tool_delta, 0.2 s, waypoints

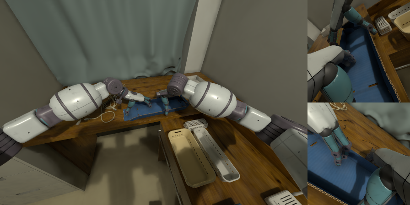R 66 484 530, 2 100 -7, -28 7 96, 119, tips 23 -7 151, 29 150 136, 5 151 136. L -102 499 512, 1 100 2, -89 2 -46, 119, tips 21 27 144, 30 -143 146, 6 -144 146. Base. Head -9 40. Camera 611, 0 64 77, 100 0 0

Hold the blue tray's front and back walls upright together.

R500499506499500499496t499511502i500483508m500491504 L499500511499501499500t499498501i500500500m498501501 B500500500
